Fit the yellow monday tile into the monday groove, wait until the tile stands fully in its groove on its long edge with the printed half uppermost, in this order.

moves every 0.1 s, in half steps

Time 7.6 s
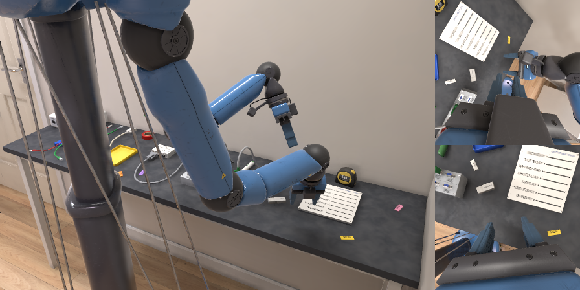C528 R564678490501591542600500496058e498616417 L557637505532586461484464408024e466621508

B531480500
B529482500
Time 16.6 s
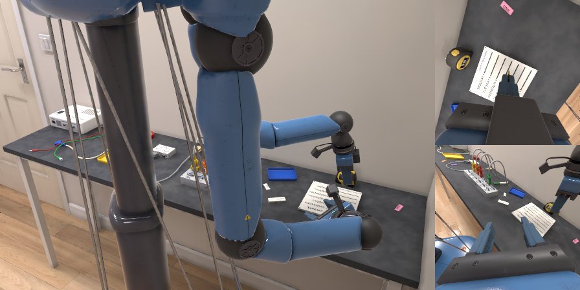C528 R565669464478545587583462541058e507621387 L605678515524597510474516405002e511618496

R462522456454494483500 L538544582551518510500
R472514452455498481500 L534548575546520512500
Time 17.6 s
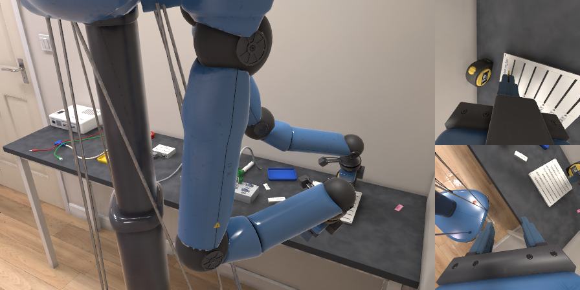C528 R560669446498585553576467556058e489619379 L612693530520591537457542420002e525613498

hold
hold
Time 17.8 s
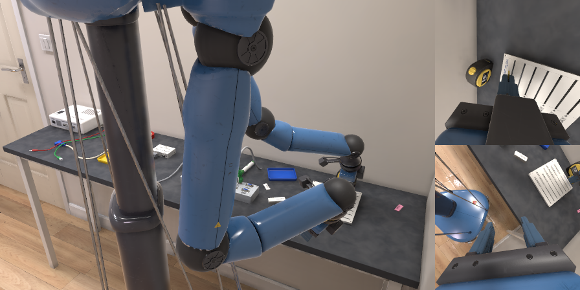C528 R560669446498585553576467556058e489619379 L612693530520591537457542420002e526613498

L500512500
L501524501
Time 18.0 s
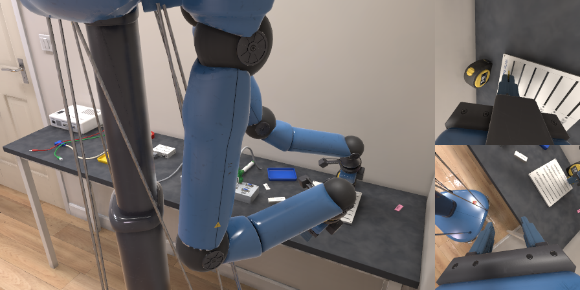C528 R560669446498585553576467556058e490619379 L612695530520591537457542420002e526613498

L501524501
L501518501
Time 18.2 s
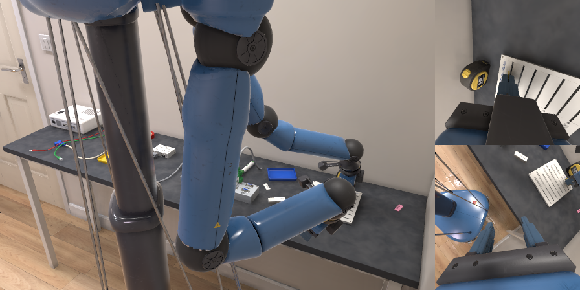C528 R560669446498585553576467556058e490619379 L612697530520591537457542420002e528612498

L500514500
L500510500
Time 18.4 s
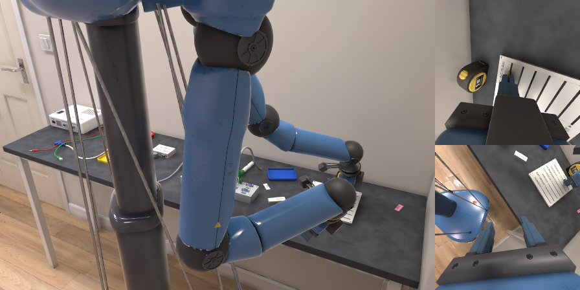C528 R560669446498585553576467556058e490619379 L612698530520591537457542420002e529612498

L497506497496500501500
L497506497491500505500
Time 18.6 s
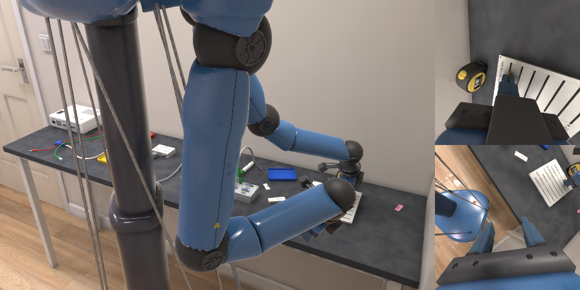C528 R559669445498585553576467556058e490619379 L612699530519591536457540419002e529611499

L499506499484500509500
L500504497474500513500
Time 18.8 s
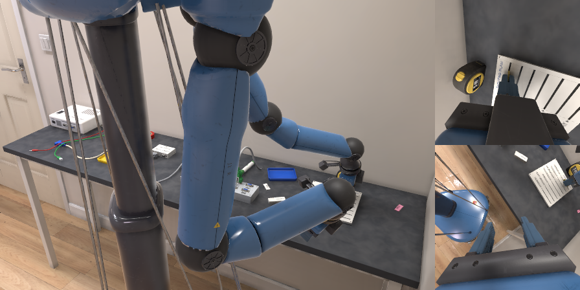C528 R560669446498585553576467556058e490619379 L612699530515595529455532417002e531610500

L499504499473500515500
L500506500471500516500
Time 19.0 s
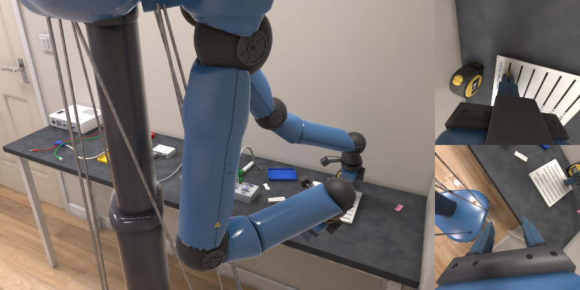C528 R560669446498585553576467556058e490619379 L612699530510598518454521414002e535608503

L501508501471500516500
L501508504474498513500
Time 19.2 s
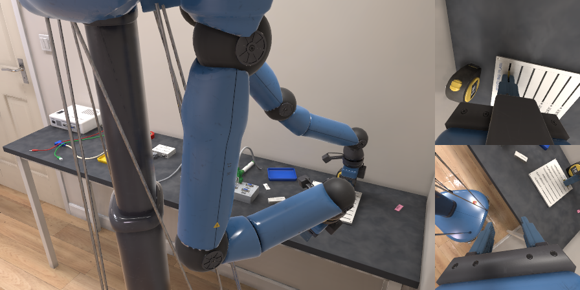C528 R559669446498585553576467556058e490619379 L612700530504600507453508412002e542602507

L500506503481500509500
L500504503491500505500
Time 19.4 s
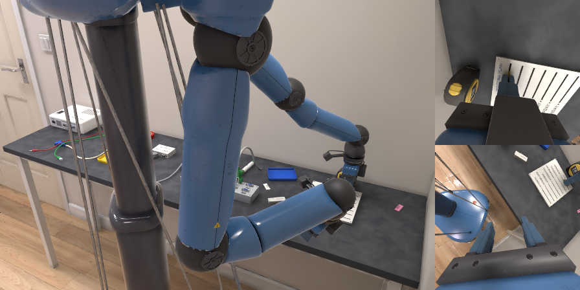C528 R560669445498585553576467556058e489619379 L613700531500600501453501412002e549596511

L501504501496500501500
hold
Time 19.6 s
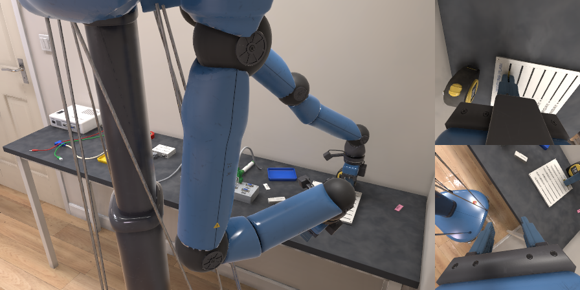C528 R559669445498585553576467556058e489619379 L613700531500600500453500412002e552593512

hold
hold
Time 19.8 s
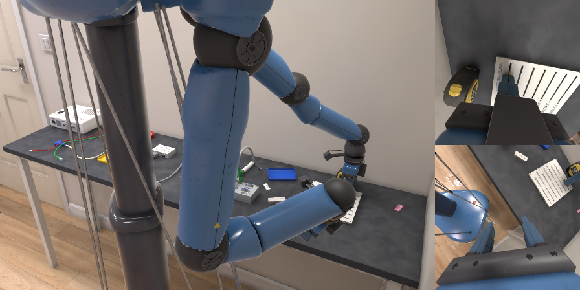C528 R559669445498585553576467556058e489619379 L613700531500600500453500412002e552592512

L499504501501500499518
hold
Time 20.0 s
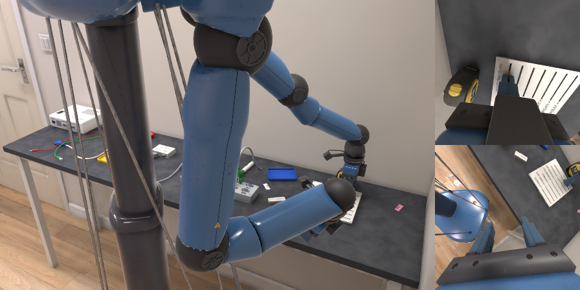C528 R560669445498585553576467556058e489619379 L613700531500600500453500412003e551594512

hold
hold
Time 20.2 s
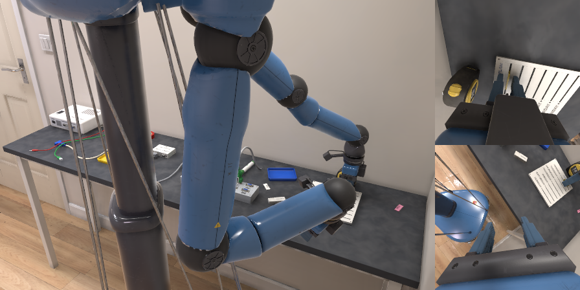C528 R560669446498585553576467556058e490620379 L612700531500600500453500412020e551594512

L500500500
hold
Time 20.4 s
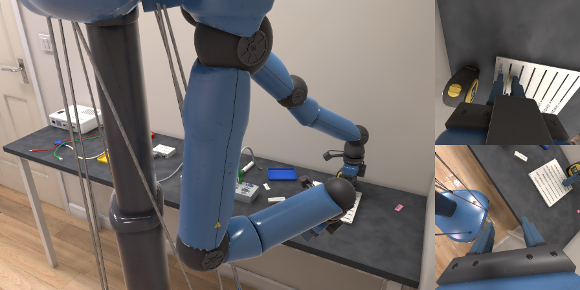C528 R560669446498585553576467556058e490620379 L612700531500600500453500412020e550594512

L503490500
L503474500
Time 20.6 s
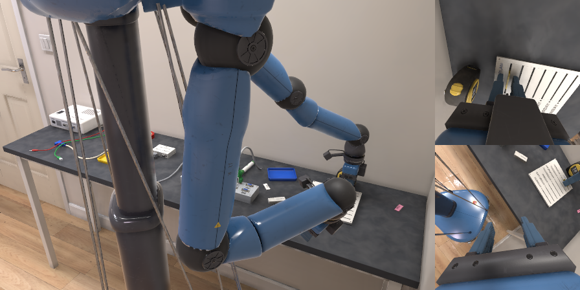C528 R560669446498585553576467556058e490619379 L613699531500600500453501412020e549595511

L501462499501500499530
L500456497506500497500
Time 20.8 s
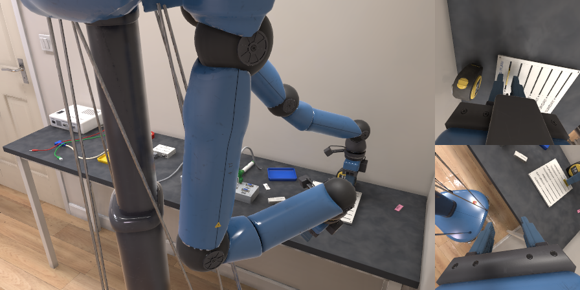C528 R560669446498585553576467556058e490619379 L613694531501600501453502412020e544600510

L502456496513500496500
L499456490521502494500
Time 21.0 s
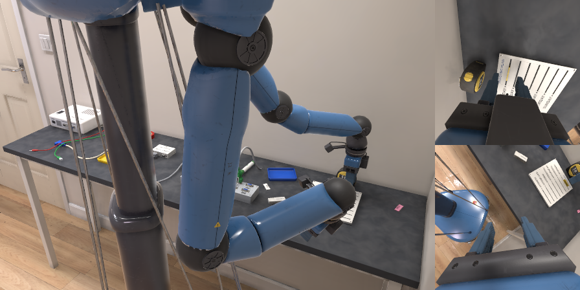C528 R560669446498585553576467556058e490619379 L613689530503600508453508412045e539604507

L495456486527502488500
L489456485530500485500
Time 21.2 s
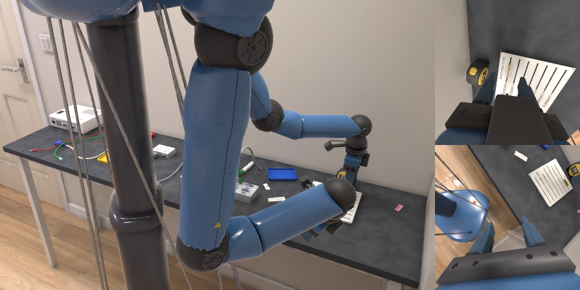C528 R560669446498585553576467556058e490619379 L612684528508598518453520414050e533609503

L486456485529498484500
L488462487523498484500
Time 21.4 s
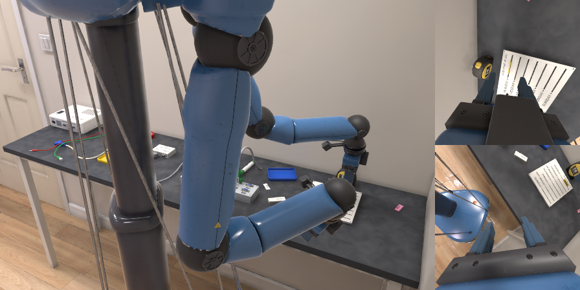C528 R560669446498585553576467556058e490619379 L611679527514595528455531416050e526613499

L490472493516500488500
L497486497509500495500
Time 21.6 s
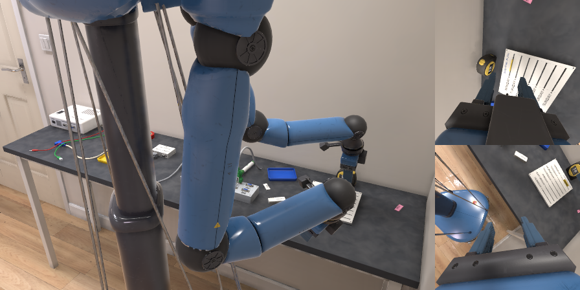C528 R559669446498585553576467556058e490619379 L610677526518593533456537418050e521615497

hold
hold
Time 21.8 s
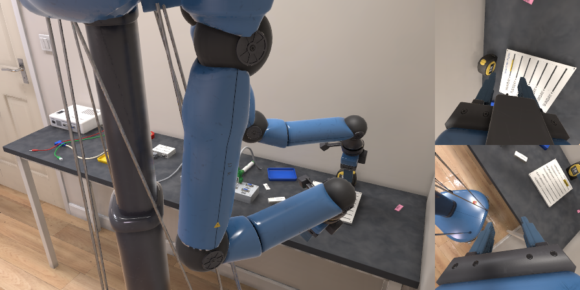C528 R560669446498585553576467556058e490619379 L610677526518593533457538418050e521615497

hold
hold
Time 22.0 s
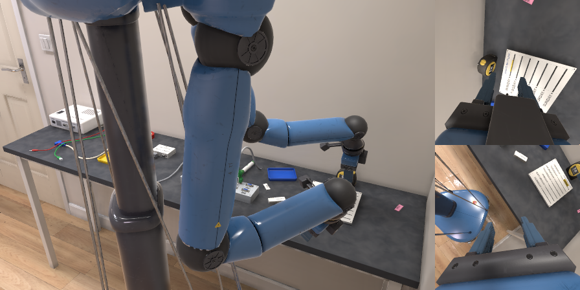C528 R560669446498585553576467556058e490619379 L610677526517593533457538418050e521615497

hold
hold
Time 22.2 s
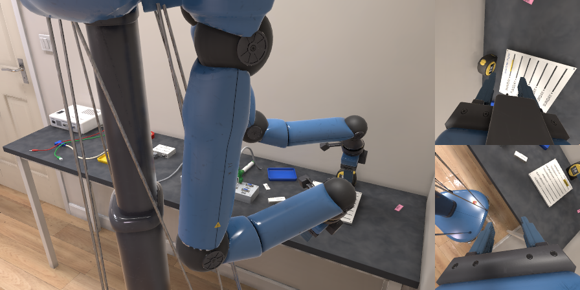C528 R560669446498585553576467556058e490619379 L610677526518593533457538418050e521615497

hold
hold
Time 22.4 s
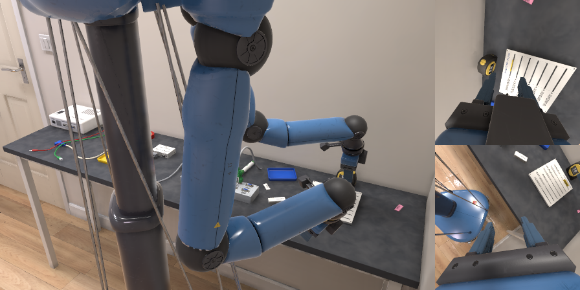C528 R560669446498585553576467556058e490619379 L610677526518593533457538418050e521615497

hold
hold
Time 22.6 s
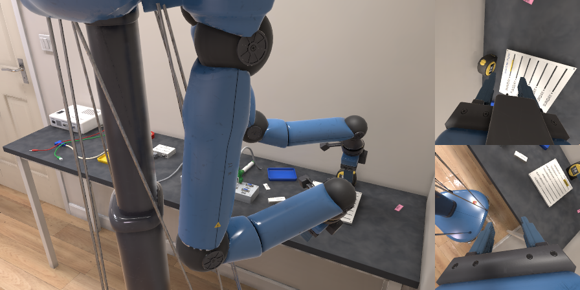C528 R560669446498585553576467556058e490619379 L610677526517593533457538418050e521615497

hold
hold
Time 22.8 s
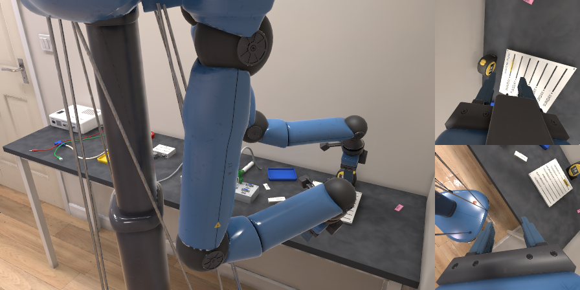C528 R560669446498585553576467556058e490619379 L610677526518593533457538418050e521615497

hold
hold
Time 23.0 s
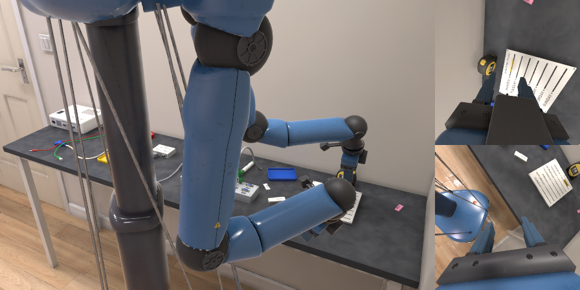C528 R560669446498585553576467556058e490619379 L610677526518593533457538418050e521615497

done
